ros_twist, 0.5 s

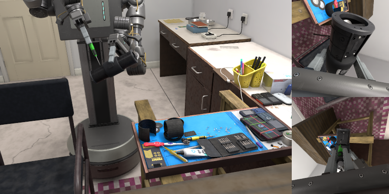R 510 -5 325, 47 29 -84, -88 8 -46, 16. L 570 98 235, 72 -25 -64, 50 -46 74, 69. Camera 1620 47 611, -88 15 -46, 18 98 -3

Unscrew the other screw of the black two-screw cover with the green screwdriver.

right_twist: {linear: {x: -0.004, y: 0.004, z: -0.001}, angular: {x: 0.98, y: 0.68, z: -1.74}}
right_gripper: {position: 0.000}
left_twist: {linear: {x: 0.000, y: 0.000, z: 0.000}, angular: {x: 0.00, y: 0.00, z: 0.00}}
left_gripper: {position: 0.050}
